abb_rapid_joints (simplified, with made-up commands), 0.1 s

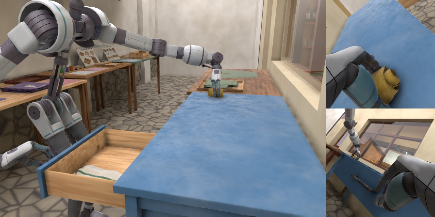R joints -33 13 38 101 133 -81 -115, 152 -412 744, 55 54 -64, 46 46 76, 6, tips 21 45 153, 30 71 155, 6 72 154. L joints 83 50 -62 33 111 -84 -105, 761 625 848, 4 3 -100, -20 98 2, 104, tips 21 5 153, 30 -120 155, 6 -120 154. Torso joints 496. Base. Camera 929 -1255 1272, -27 92 -28, 96 28 -2
T_ROB_R: MoveAbsJ [-33.2,13.4,38.5,101.5,132.9,-81.2,-115.1], v10, fine, tool0;
T_ROB_R: g_MoveTo 6.3;
T_ROB_R: Set_thumb [21.3,44.8,153.2];
T_ROB_R: Set_index [29.8,71.3,154.5];
T_ROB_R: Set_middle [5.6,71.7,154.4];
T_ROB_L: MoveAbsJ [83.5,49.8,-61.8,32.6,111.1,-84.3,-104.7], v10, fine, tool0;
T_ROB_L: g_MoveTo 104.1;
T_ROB_L: Set_thumb [21.3,4.5,153.3];
T_ROB_L: Set_index [30.0,-119.6,154.7];
T_ROB_L: Set_middle [6.0,-120.5,154.2];
Set_torso [496.3];
Set_base [0.0,0.0,0.0];

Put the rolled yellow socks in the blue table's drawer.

T_ROB_R: g_MoveTo 6.4;
T_ROB_R: Set_thumb [20.9,43.9,153.4];
T_ROB_R: Set_middle [5.6,71.5,154.4];
T_ROB_L: g_MoveTo 86.6;
T_ROB_L: Set_thumb [21.3,-5.5,153.3];
T_ROB_L: Set_index [30.0,-110.6,154.7];
T_ROB_L: Set_middle [6.0,-110.5,154.2];
Set_base [0.1,-0.1,0.0];
